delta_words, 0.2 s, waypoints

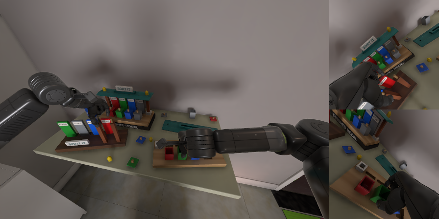R 78 432 292, 2 100 2, -3 -2 100, 21, tips 16 22 124, 16 70 125, 7 45 63, -10 43 56, -22 41 51. L -282 325 381, 0 100 0, -18 0 -98, 40, tips 15 -10 124, 15 -85 125, 7 -44 74, -10 -40 66, -22 -39 59. Base. Camera 497, 0 58 81, 100 0 0

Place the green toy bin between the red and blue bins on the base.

R down 5 tipaway 0 close 15t501511498i501489498m500500500r500500500l500500500 L right 0t500500500i500501499m500500499r500500500l500500499 B500500500
